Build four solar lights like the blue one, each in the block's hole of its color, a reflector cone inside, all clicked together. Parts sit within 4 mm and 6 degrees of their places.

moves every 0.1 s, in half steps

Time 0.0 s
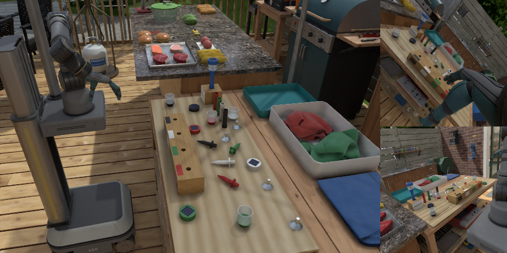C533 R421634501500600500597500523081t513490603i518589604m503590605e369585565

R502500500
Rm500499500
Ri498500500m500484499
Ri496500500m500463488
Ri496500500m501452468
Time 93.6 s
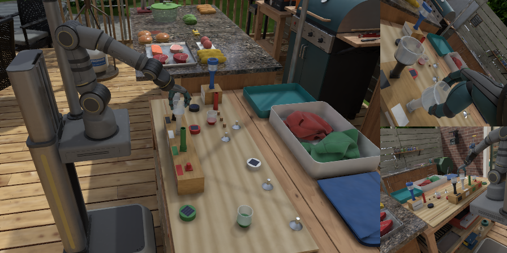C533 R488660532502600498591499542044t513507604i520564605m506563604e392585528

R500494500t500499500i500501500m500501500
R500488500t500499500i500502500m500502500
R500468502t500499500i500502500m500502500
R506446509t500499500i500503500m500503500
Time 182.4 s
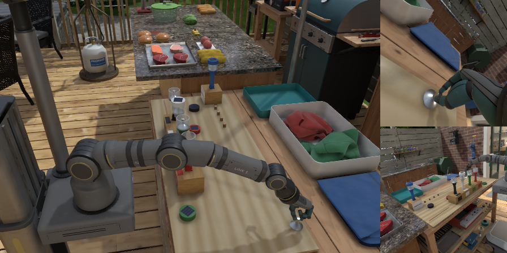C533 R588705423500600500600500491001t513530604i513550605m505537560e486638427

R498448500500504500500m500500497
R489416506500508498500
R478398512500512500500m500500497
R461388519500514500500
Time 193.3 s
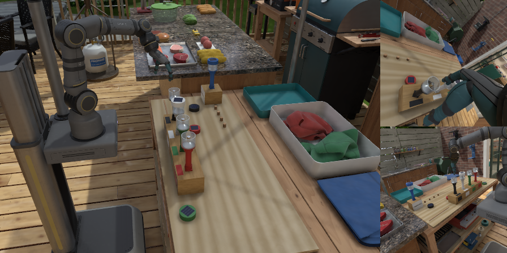C533 R471641568498600502575503434078t513493604i520582607m505585605e393584530

R616538491498534498500i500501499
R614564491500534498500t500502500i500502498
R600590492500534498500t500501500i500503498
R584606493500534498500i500503498
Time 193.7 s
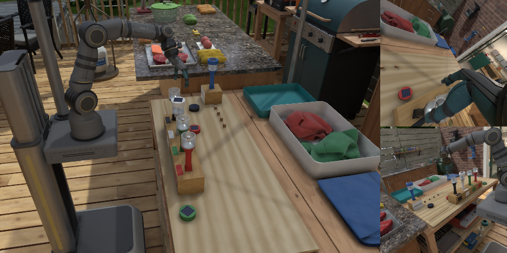C533 R491651567498600502559502420072t513497604i519579607m505583605e409589543

R566618494500534498500t500501500i501506498
R554624494500532498500t500505501m500497500
R540628497500532498500t500499500m501500500
R532632496500532498500t500499500i500502498
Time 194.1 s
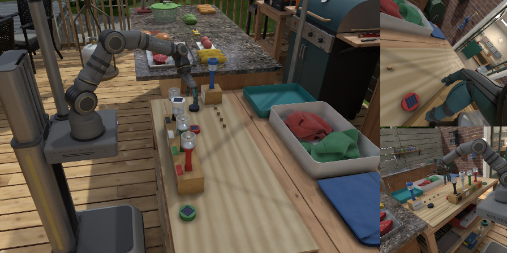C533 R501672567499600501541502409070t513499605i520581607m505581605e423600553

R522632496498534498500i500501499m500501500
R514630497498534498500i500502499
R508614499500528498500i500503498
R504590499500520500500i500503498
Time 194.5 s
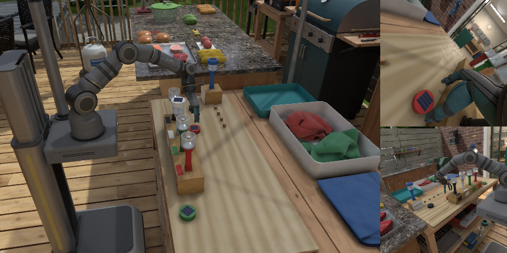C533 R504696566500600500522500402071t513497605i520579607m505582605e433614560

R500554498500510500500t500501500i500507498m500499500
Rt500506501i500505499m500497500
Rt500510501i500503499m500495500
Rt500498500m500501500
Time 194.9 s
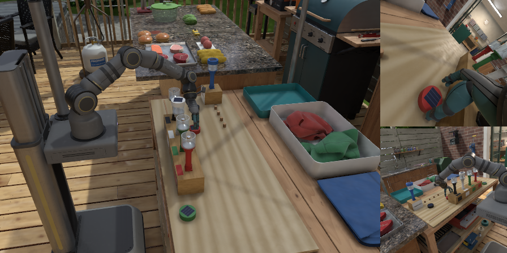C533 R504703566500600500517500402070t513500605i519582606m505580605e435618561

Ri501501499
hold
Ri500500499
hold
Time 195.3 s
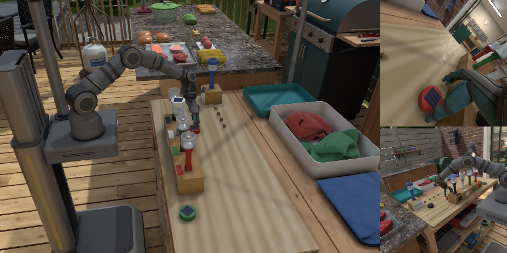C533 R504702566500600500518500402073t513497605i520582605m505582605e435618561

Ri500499500
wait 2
R500522498t500504500i500495500m500495500
R500544498
R500550498m500495500
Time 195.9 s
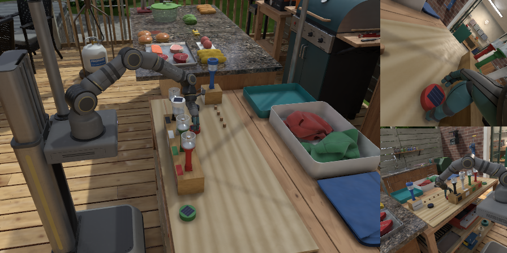C533 R504707566500600500518500402066t513500605i520578605m505578605e436620562

R500536498t500503500i500495500m500495500
R500520498t500503500i500495500m500495500
Rt500503500i500495500m500495500
Rt500503500i500495500m500495500
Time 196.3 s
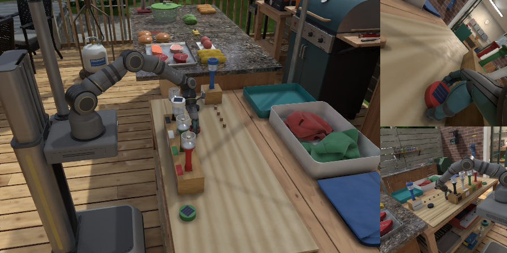C533 R504711566500600500518500402057t513503605i520573605m505573605e437623563

Rt500503500i500495500m500495500
Rt500503500i500495500m500495500
Rt500505500i500498500m500498500
Rt501521498i499491499m500492498
Rt502535494i499485498m500485496
Rt503539492i498482497m500482495
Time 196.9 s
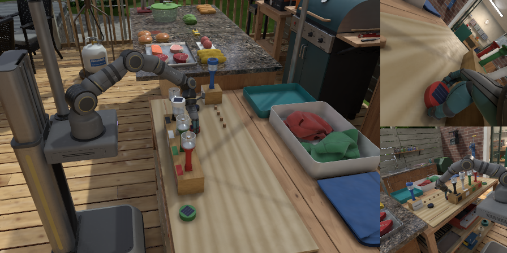C533 R504711566500600500518500402052t513506605i520570605m505569605e437623563

R500494498t503539490i498479496m500480494
R500474498t503539490
R500446500
R500414500
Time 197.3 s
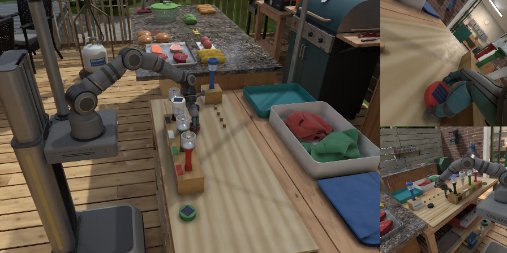C533 R504707566500600500518500402051t513506605i520570605m505569605e436620562

R500390498
R501376494500496500500
R500372490500492500500
R499374482500488500500
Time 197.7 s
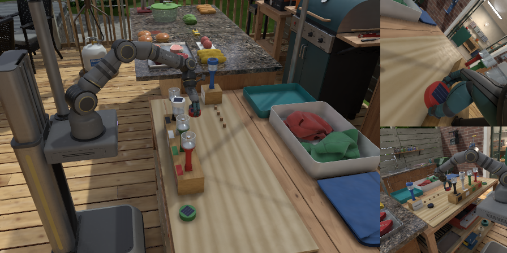C533 R504684565500600500521500402051t513506605i520570605m505569605e431610559

R497376472500486500500
R497378460500484500500
R496382448500486500500
R496390436500486500500
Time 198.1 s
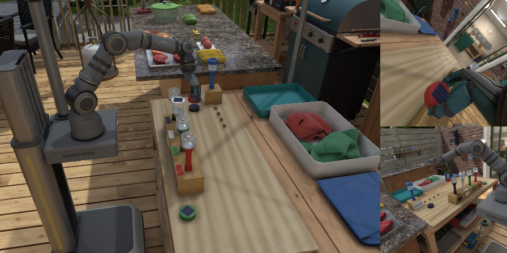C533 R504662558500600500530500405051t513506605i520570605m505569605e424600552

R496398423500486502500
R494408412500486502500
R494416403500486500500
R492428394500486500500
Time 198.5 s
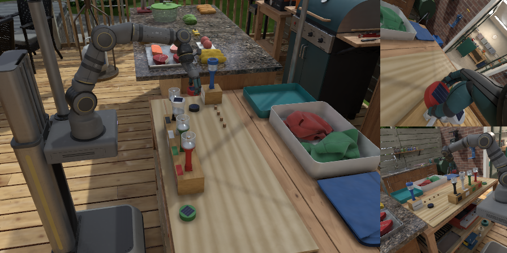C533 R503646543500600501538501408051t513506605i520570605m505569605e416592543

R491438388498486500500
R490448382498486500500
R492458379498486500500
R492468377500486500500
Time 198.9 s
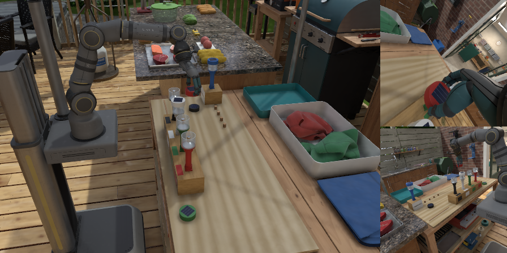C533 R501638525500600500545500411051t513506605i520570605m505569605e409588534

R491476374500486500500
R491484374500486500500
R490492372500484500500
R491504374500484500500
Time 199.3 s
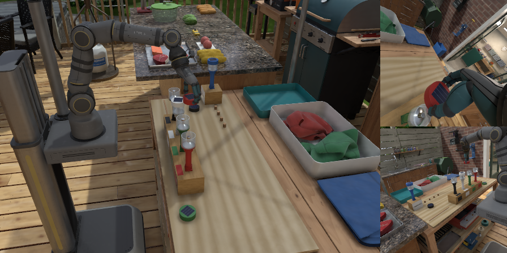C533 R499634499499600500554501416051t513506605i520570605m505569605e405586529

R490512372500486498500
R491524376498486498500
R491534386498486500500
R494546414498488500500
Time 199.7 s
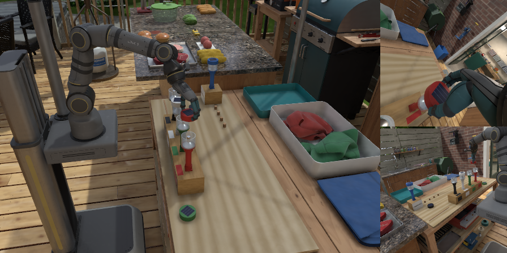C533 R497639478500600500562500421051t513506605i520570605m505569605e406586525

R496550446500490500500
R498538476
R501518492
hold
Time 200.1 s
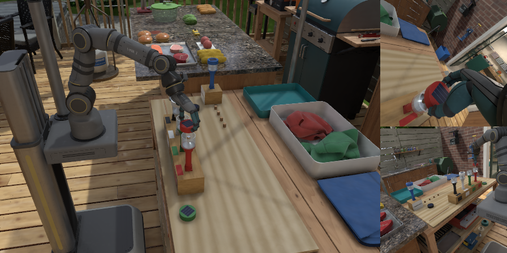C533 R497645473500600500564500423051t513506605i520570605m505569605e408587524

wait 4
R502500502
hold
hold
hold
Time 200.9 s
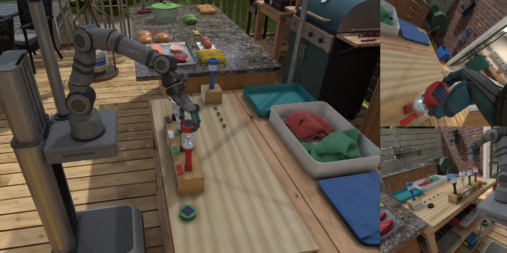C533 R497645473500600500564500423051t513506605i520570605m505569605e408587524

R505520493512500510500
R510538488522500518500
R512544486524500520500
R509532492519498515500
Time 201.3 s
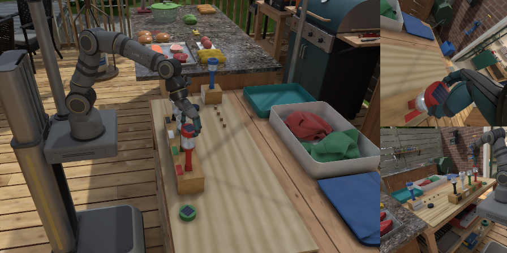C533 R498650472492599510564513424051t513506605i520570605m505569605e415589522

R500518502512498508500
R493508507
R492502510
R492500510498500498500
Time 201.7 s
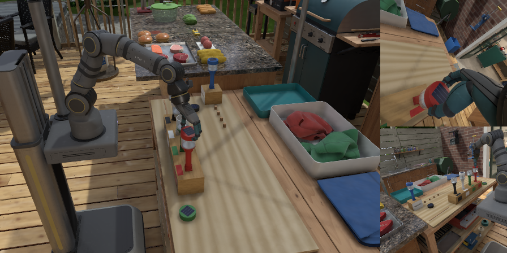C533 R497653473488598515564519425051t513506605i520570605m505569605e417590522

R493500507491502494500
R495502505481502485500
R496504503476500482500
R500508500478498482500
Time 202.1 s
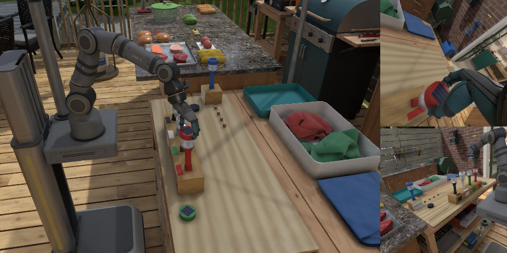C533 R497653474495600506564507424051t513506605i520570605m505569605e412588524

R502514500486500488500
R504518499
R502524500
R502528500500500500500
